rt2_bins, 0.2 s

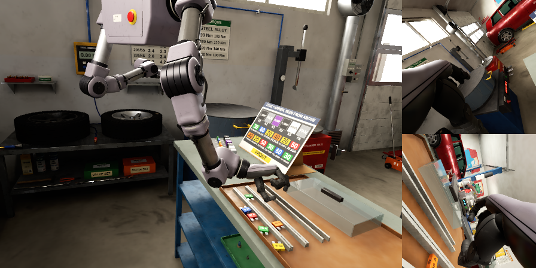R 88 -575 92, 2 -74 -67, 80 -40 46, 23, tips 15 20 108, 23 73 109, 5 43 74, -11 40 66, -27 37 59. L 408 288 310, 47 8 -88, -88 10 -46, 96, tips 15 12 123, 26 -105 124, 5 -106 125, -16 -106 122, -40 -102 103. Base. Camera -648 -828 508, 74 60 -29, 64 -76 5

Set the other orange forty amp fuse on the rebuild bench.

0 126 127 126 134 122 115 191 128 126 128 128 129 128 128 128 128 128 128 128 128 128 128 128 128 128 128 128 128 0 128 128 128 128 128 128 128 128 128 128 128 128 128 128 128 128 128 128
